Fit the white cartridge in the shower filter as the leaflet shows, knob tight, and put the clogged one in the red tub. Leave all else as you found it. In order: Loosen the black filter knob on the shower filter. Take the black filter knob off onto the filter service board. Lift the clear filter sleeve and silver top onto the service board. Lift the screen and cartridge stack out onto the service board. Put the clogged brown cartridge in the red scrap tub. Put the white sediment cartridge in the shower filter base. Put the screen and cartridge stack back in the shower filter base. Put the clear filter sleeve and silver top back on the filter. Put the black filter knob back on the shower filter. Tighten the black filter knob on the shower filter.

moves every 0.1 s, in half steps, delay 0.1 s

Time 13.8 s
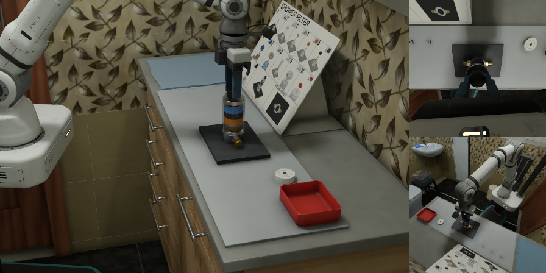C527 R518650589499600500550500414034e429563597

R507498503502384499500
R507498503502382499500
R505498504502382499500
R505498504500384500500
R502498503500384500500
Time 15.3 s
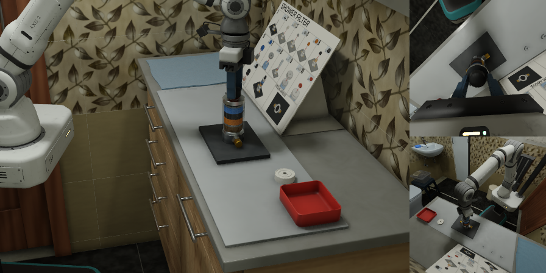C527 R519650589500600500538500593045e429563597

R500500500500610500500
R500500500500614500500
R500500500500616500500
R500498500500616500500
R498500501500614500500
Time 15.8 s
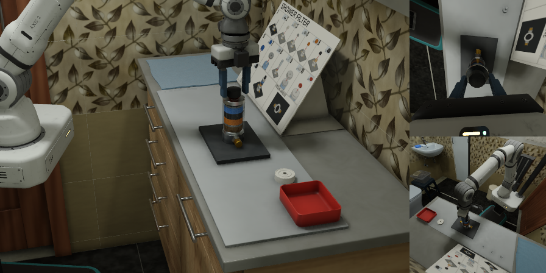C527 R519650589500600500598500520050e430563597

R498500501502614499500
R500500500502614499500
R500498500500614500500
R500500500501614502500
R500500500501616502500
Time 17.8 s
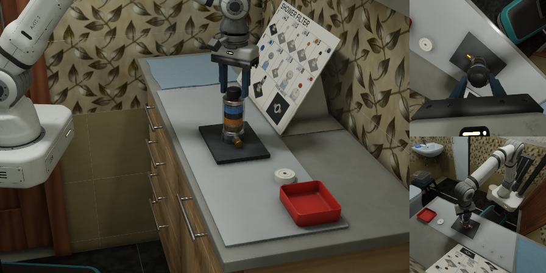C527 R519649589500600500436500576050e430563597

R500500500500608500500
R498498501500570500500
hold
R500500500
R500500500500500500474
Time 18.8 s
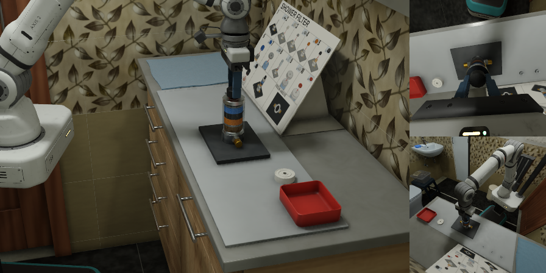C527 R519650589500600500482500598035e430563597

hold
hold
R499500498500454500500
R499500498500408500500
R499500498500386500500
R501498497500384500500
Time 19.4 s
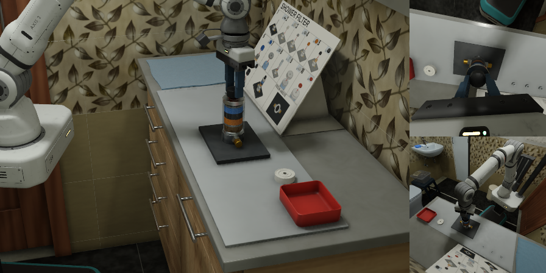C527 R519650590500600500436500577035e430563597

R501498497500384500500
R501498497499384498500
R501498497499384498500
R502498496500384500500
R502498496499384498500
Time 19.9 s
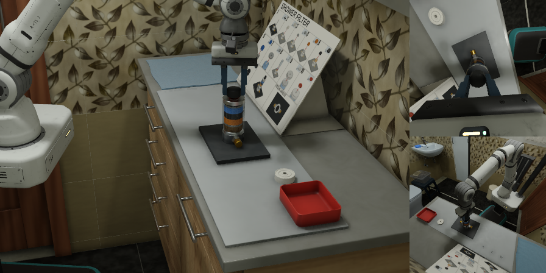C527 R518649590500600500401500485035e429563597

R502498496499384498500
R502498496499384498500
R505498497499384498500
R505498497499384498500
R505498497499384498500
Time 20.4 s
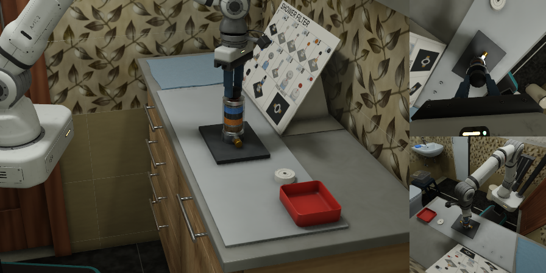C527 R518649590499600500461500408035e429563597

R506498498499384498500
R506498498499384498500
R504498500499382498500
R506498501499382498500
R506498501499384498500
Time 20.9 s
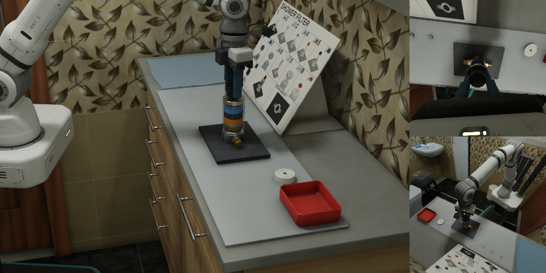C527 R518649589499600500559500420035e429563597

R506498501502384499500
R504498502502384499500
R504498502499384498500
R504498502499384498500
R502500503500384500500
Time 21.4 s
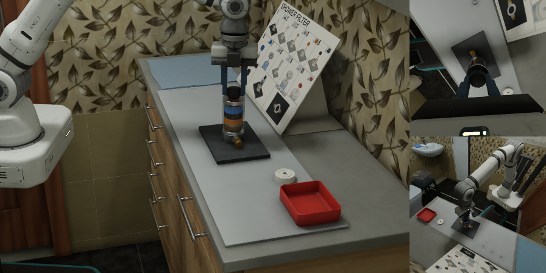C527 R518649589499600500600501509035e429563597

R502500503500384500500
R501500502500384500500
R501500502500384500500
R501500502500390500510
R501500502500430500509
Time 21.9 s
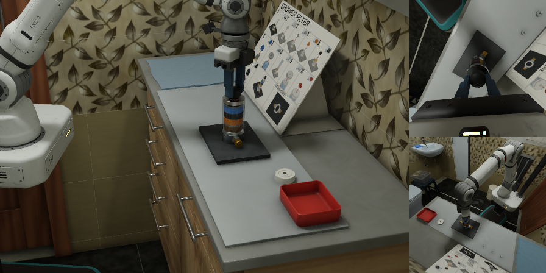C527 R519649589500600500545500589035e430563597

R500500500500472500500
hold
R498498501500508500506
R498498501500546500500
R500500500500588500500
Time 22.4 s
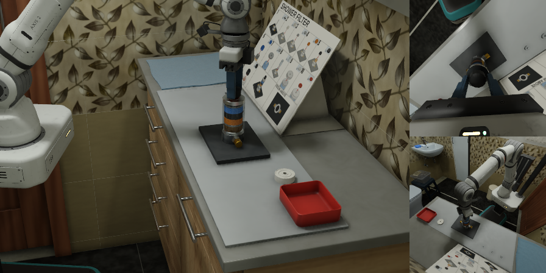C527 R519649589500600500545500589050e429563597

R500500500502610499500
R500500500502614499500
R499498498500614500500
R500500500500616500500
R500500500500616500500
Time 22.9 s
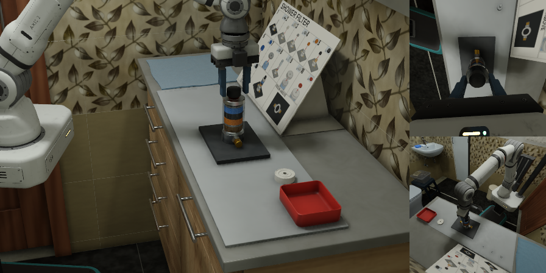C527 R519649589500600500600500510050e429563597

R498500501500614500500
R500498500500614500500
R500500500501614502500
R500500500503616501500
R500500500500616500500
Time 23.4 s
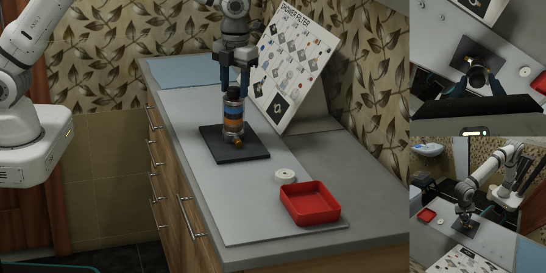C527 R519649589500600500560500420050e430563597

R500498500500614500500
R498498501500614500500
R499500498502614499500
R500500500500614500500
R500500500500616500500
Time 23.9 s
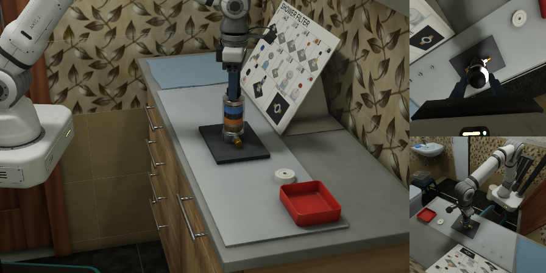C527 R519649589500600500462500407050e429563597

R500500500500616500500
R498498501502614499500
R500498500502614499500
R500500500502614499500
R500500500500614500500
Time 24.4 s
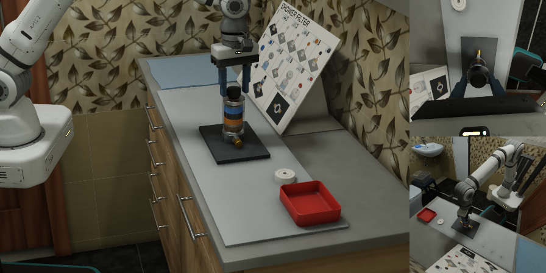C527 R519649589500600500401500484050e429563597

R500500500500616500500
R500500500500616500500
R500500500502614499500
R500500500502614499500
R500498500500614500500
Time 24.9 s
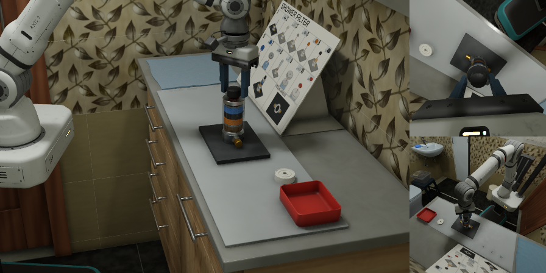C527 R519649589500600500436500577050e429563597

R500500500500608500500
R498500501500570500500
hold
R500498500500504500500
R500500500500500500474
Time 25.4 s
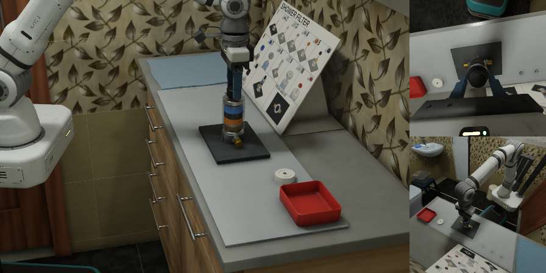C527 R519649589500600500482500598050e429563597

hold
hold
hold
hold
hold
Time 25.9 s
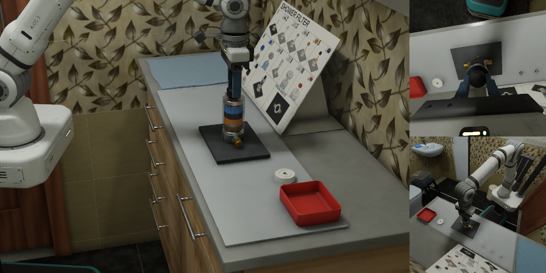C527 R519649589500600500482500598035e429563597

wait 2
R500498500500454500500
R500498500500408500500
R500498500500386500500
R501498497500386500500
R501498497500386500500
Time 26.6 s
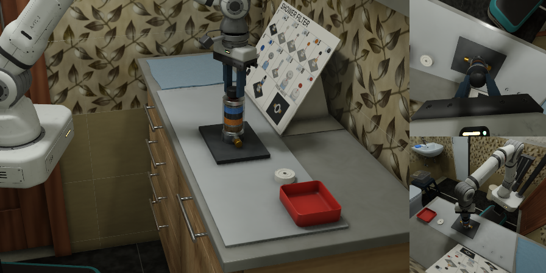C527 R519649590500600500421500562035e429563597

R501498497500386500500
R501498497500384500500
R501498497499384498500
R502498496499384498500
R503498498499386498500
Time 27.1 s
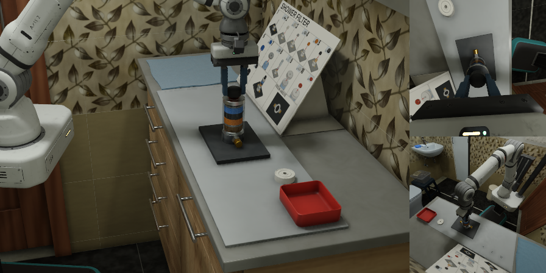C527 R518649590500600501406500465035e429563597

R503498498499386498500
R503498498499386498500
R503498498499384498500
R503498498499384498500
R504498500499384498500
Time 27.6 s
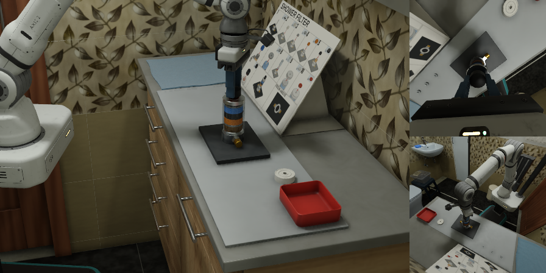C527 R518649589499600500482500402035e429563597

R504498500499386498500
R504498500499386498500
R504498500501386497500
R504498500501384497500
R504498502499384498500
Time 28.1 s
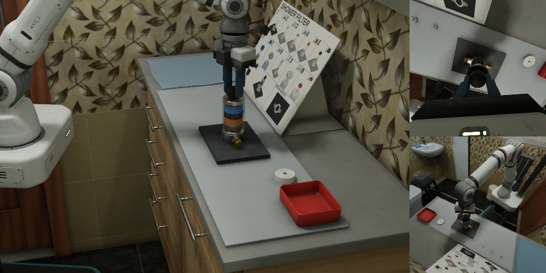C527 R518649589499600500581500442035e429563597

R504498502499384498500
R504498502500386500500
R504498502500386500500
R501498502501384497500
R501498502501384497500
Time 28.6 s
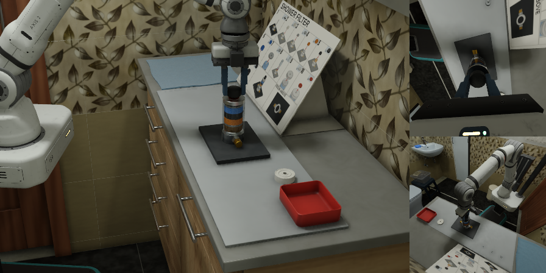C527 R519649589500600500595500530035e429563597

R501498502500386500500
R501498502500386500500
R501498502500392500510
R501498502500430500508
hold
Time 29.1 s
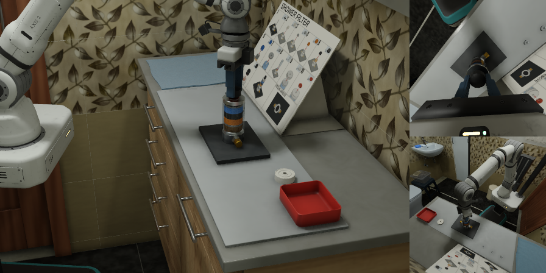C527 R519649589500600500536500593042e430563597

R500500500500496500500
R499500498500508500507
R499500498500546500500
R497500499500588500500
R498500501500610500500
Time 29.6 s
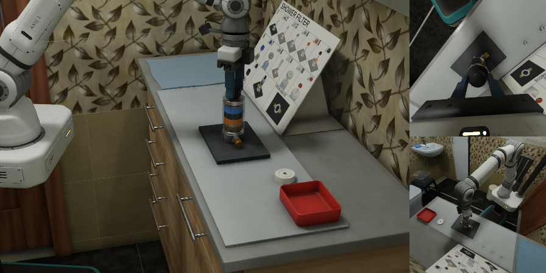C527 R519649589500600500561500579050e429563597

R500500500500614500500
R500500500500614500500
R500500500500614500500
R500498500502614499500
R500498500502616499500
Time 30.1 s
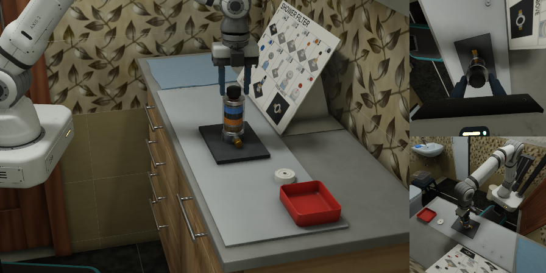C527 R519649589500600500599500489050e429563597

R500500500500616500500
R500500500500614500500
R500500500500614500500
R497498499501614502500
R498500501501614502500
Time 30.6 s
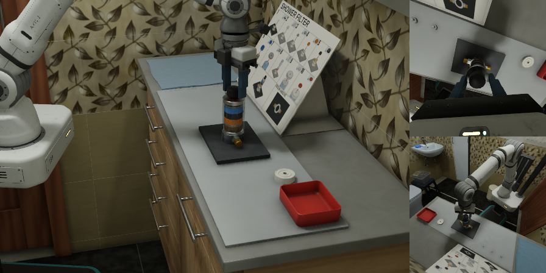C527 R519649589500600500542500409050e429563597

R500500500500616500500
R500500500500616500500
R500498500502614499500
R500500500502614499500
R500500500500614500500
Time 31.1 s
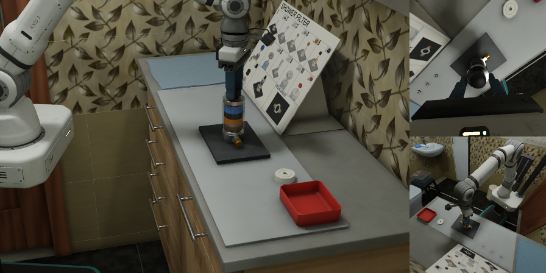C527 R519649589500600500444500417050e429563597

R500500500500614500500
R500500500500614500500
R500498500500616500500
R500498500502616499500
R500500500502614499500
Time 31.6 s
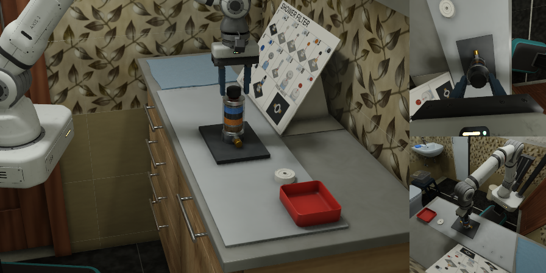C527 R519649589500600500400500505050e429563597

R497500499500614500500
R500500500500614500500
R501500502500616500500
R500500500502616499500
R500498500502608499500
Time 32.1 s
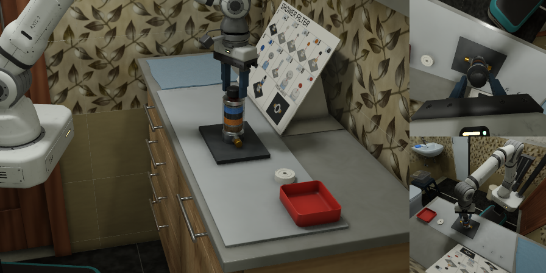C527 R519649589500600500462500592050e429563597

R499498498500568500500
R500500500500526500500
R498500501500504500500
R498500501500500500474
hold
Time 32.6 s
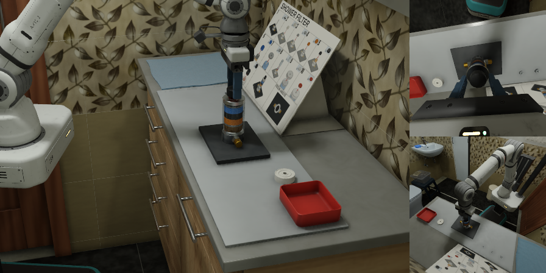C527 R519649589500600500482500598050e429563597

R500500500
hold
hold
hold
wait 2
R500498500500456500500
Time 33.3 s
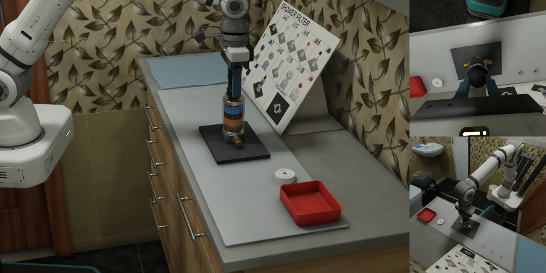C527 R519649589500600500482500598035e429563597

R500498500500412500500
R500498500500390500500
R500498500500390500500
R501498497500390500500
R501498497499390498500
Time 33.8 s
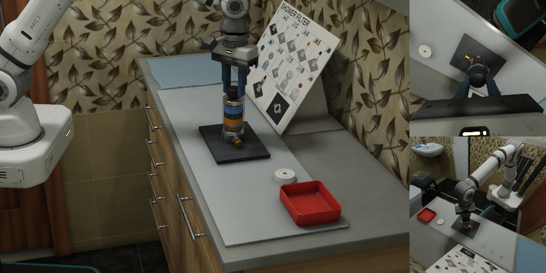C527 R519649590500600501412500548035e429563597

R501498497499390498500
R501498497499388498500
R502498499499388498500
R503498498499390498500
R503498498499390498500
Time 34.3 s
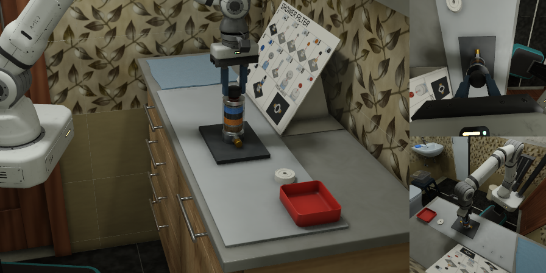C527 R518649590499600501412500453035e429563597

R503498498499390498500
R503498498499388498500
R503498498499388498500
R503498498499390498500
R504498500499390498500
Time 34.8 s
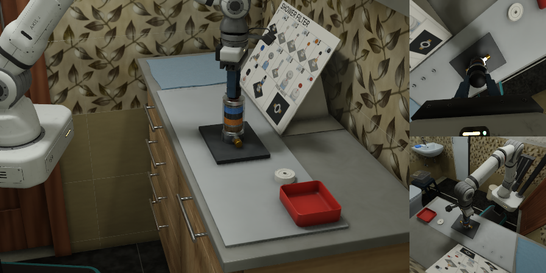C527 R518649589499600500491500400035e429563597

R504498500501390497500
R504498500501388497500
R504498500501388497500
R503498501499390498500
R503498501499390498500
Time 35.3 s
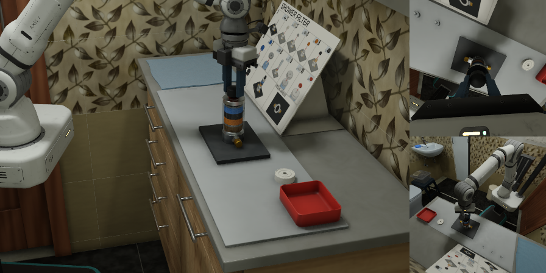C527 R518649589499600500579500438035e429563597

R503498501499390498500
R503498501501390497500
R503498501502388499500
R503498501499388498500
R501498502499390498500
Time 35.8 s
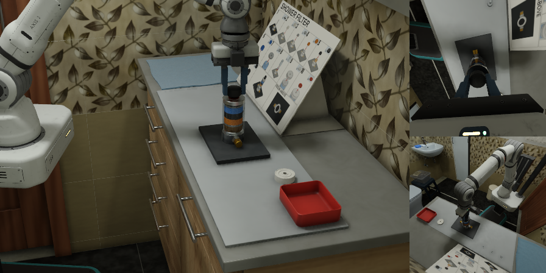C527 R519649589500600500595500532035e429563597

R501498502500390500500
R500500500500396500500
R500496500500434500500
R499492503500474500500
R499492503
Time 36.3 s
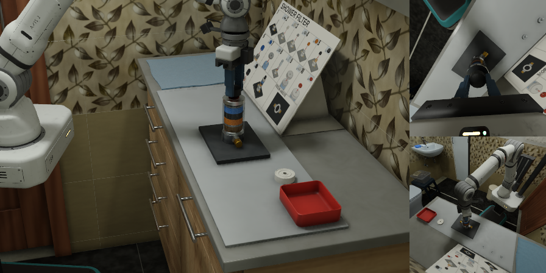C527 R519648589500600500553500585035e429563597

hold
hold
R500488500
R500478496502502499500
R499472479502510499500
R496476457500518500500
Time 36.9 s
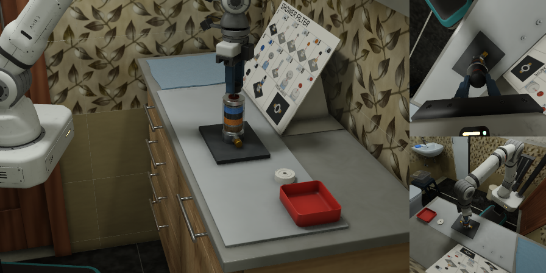C527 R519645589500600500554500584035e428562597

R495492434500526500500
R495512418500532500500
R494532409500536500500
R495544408498536501500
R495556415498536501500
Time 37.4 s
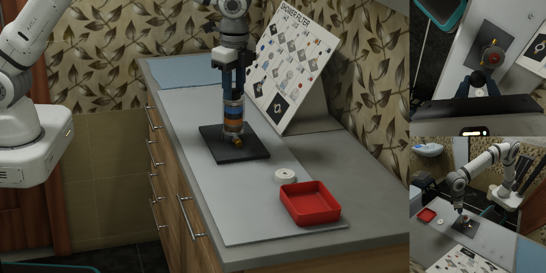C527 R517647570500600500574500567035e429564588

R495564422500536500500
R494576432500538500500
R498582442499538498500
R499592458499536498500
R498594471500534500500
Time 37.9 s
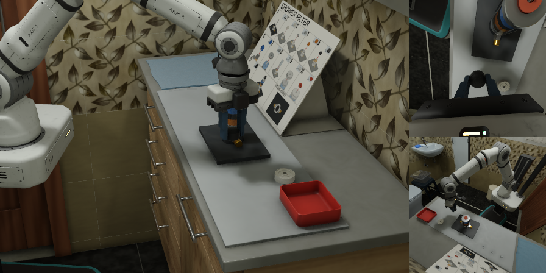C527 R516666552500600500592500539035e435571579

R499584484500526500500
R500570493500518500500
R499548498
R500528500
R500512500499500498500
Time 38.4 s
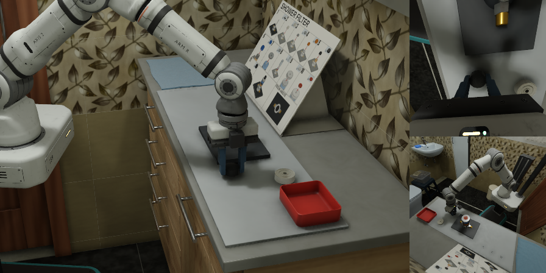C527 R516684549500600500597500523035e440577576

hold
hold
R500502500500500500514
R500500500500500500517
hold
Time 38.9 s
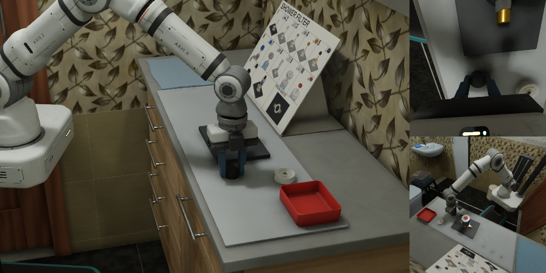C527 R516685549500600500597500523040e440577577

hold
hold
R500496500
R500486500
R498470501500502500520
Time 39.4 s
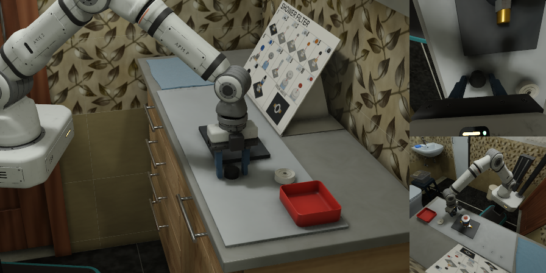C527 R516684549500600500597500523052e440577577

R499442506500510500500
R499420510500522500500
R500406522500532500500
R501404535501536502500
R502408551501536502500
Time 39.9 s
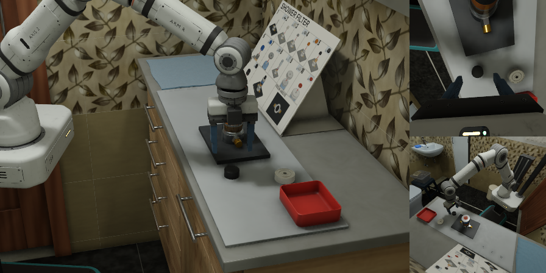C527 R516664553500600500600500502072e434569581

R502414563500538500500
R503424574500538500500
R504434583500538500500
R506448591501536502500
R507460596501536502500
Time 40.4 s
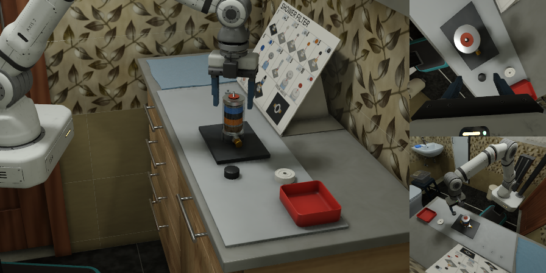C527 R518645573500600499595500469072e428563591

R504480588502534499500
R504498573502528499500
R501510549500520500500
R502516529501514502500
R500512512
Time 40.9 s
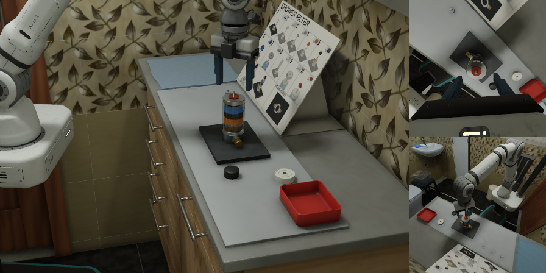C527 R519645589500600499586500448072e428562597

hold
R500500500
hold
hold
R500514500
R500530500
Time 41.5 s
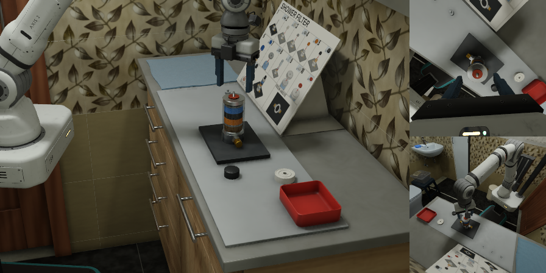C527 R519646589500600500585500448072e429563597

R500552500
R500562500
R500556500
R500540500
R500520500
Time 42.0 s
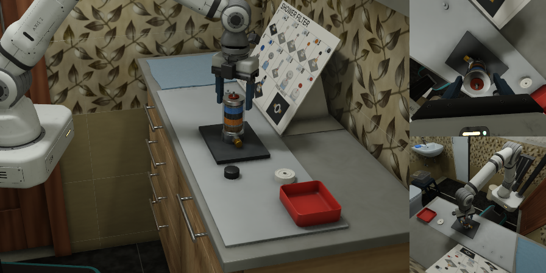C527 R519659589499600500585501448072e432565597

hold
hold
R499498498499500498473
hold
R498500501
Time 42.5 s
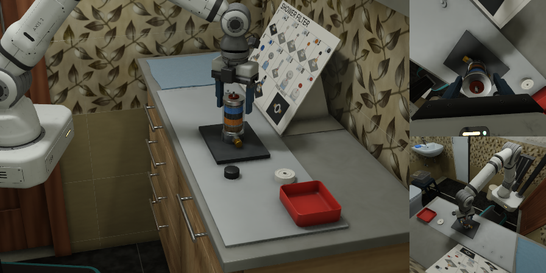C527 R519660589500600500585500448067e432565597

hold
hold
hold
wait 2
R500488500
R500474500
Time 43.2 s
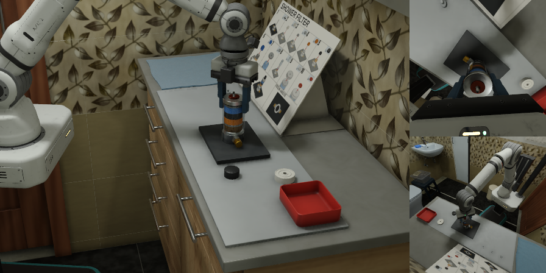C527 R519660589500600500585500448056e432565597

R500450500
R498432501
R498418501
R498410501
R497412502501502502500
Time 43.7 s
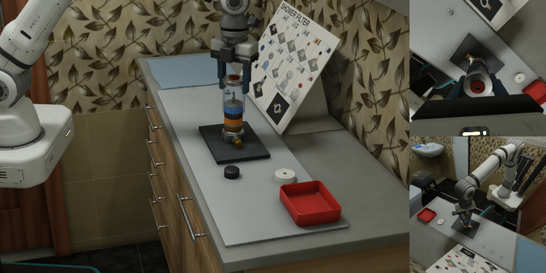C527 R519642590500600500585500448056e428562598

R494420509
R484436527500504500500
R475450547500506500500
R464470569500508500500
R457490585500508500500
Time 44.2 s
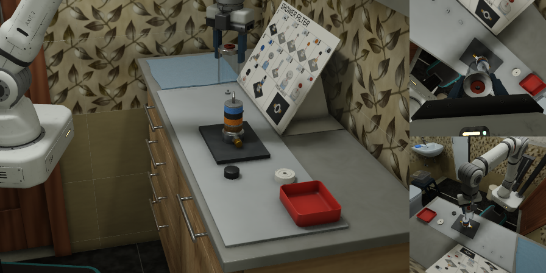C527 R514627599500600500583500444056e421557601

R449512595500510500500
R448524596501510502500
R449534595501510502500
R453542593503510501500
R453552590502510499500
